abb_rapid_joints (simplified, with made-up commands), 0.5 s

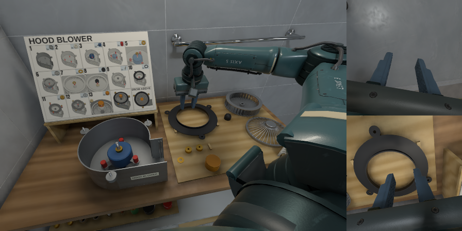R joints 106 77 -107 106 -94 82 58, 440 -412 950, 14 -7 -99, 48 88 1, 33. L joints -10 32 -91 32 -68 15 -147, -144 375 396, -42 -10 -90, -75 59 29, 41. Torso joints 373. Base. Head -40 40. Camera 95 -54 1310, 59 -49 -64, -64 -77 0
T_ROB_R: MoveAbsJ [106.3,76.5,-107.4,106.2,-94.2,82.3,58.2], v10, fine, tool0;
T_ROB_R: g_MoveTo 32.6;
T_ROB_L: MoveAbsJ [-10.3,31.7,-91.2,31.6,-67.5,15.2,-147.4], v10, fine, tool0;
T_ROB_L: g_MoveTo 41.0;
Set_torso [372.5];
Set_base [0.0,0.0,0.0];
Set_head [-39.6,39.9];

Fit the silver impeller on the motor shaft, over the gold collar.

T_ROB_R: MoveAbsJ [103.3,88.1,-105.3,97.1,-97.6,77.5,38.7], v300, fine, tool0;
T_ROB_R: g_MoveTo 35.6;
T_ROB_L: MoveAbsJ [-10.3,31.7,-91.3,31.7,-67.6,15.2,-147.4], v10, fine, tool0;
Set_base [-0.2,0.1,0.0];
